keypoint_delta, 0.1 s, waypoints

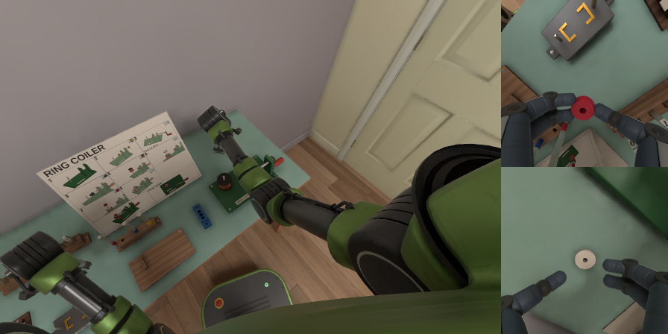R -117 746 594, 0 100 0, -19 0 -98, 47, tips 0 -32 130, 12 31 131, -12 32 131. L -523 705 86, 2 100 -5, -99 3 14, 21, tips 0 19 129, 12 -19 131, -12 -19 130. Base. Camera 792, 0 84 54, 100 0 0

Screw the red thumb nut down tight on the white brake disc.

R499532501502501499502500499t500500500i500500500m500499500 L499501500516499497486500501t500494497i500507497m500507497 B500500500
